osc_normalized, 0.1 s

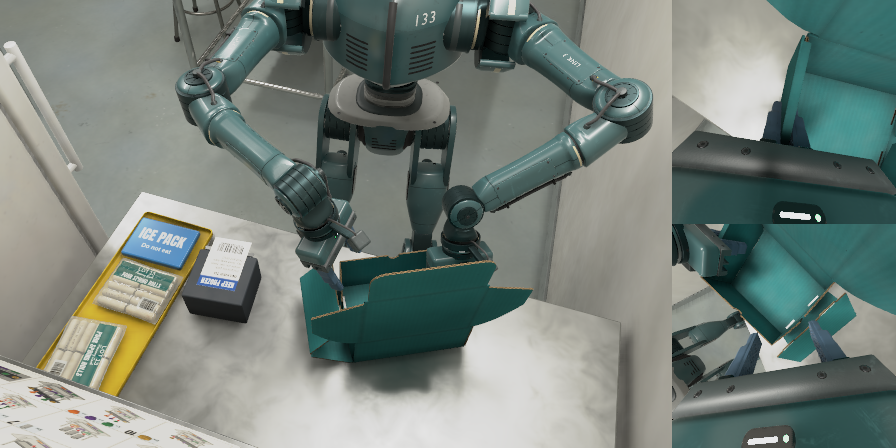R 554 -28 183, -4 31 -95, 95 -29 -13, 68. L 522 183 47, 39 11 -92, 30 -95 2, 9. Base. Camera 1072 44 1005, -59 -10 -80, -15 99 -1

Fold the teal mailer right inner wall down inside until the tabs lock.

[0.027, -0.057, 0.001, 0.041, 0.022, -0.098, -0.23, 0.010, -0.041, -0.001, 0.008, -0.001, 0.024, 0.88, 0.000, 0.000, 0.000]
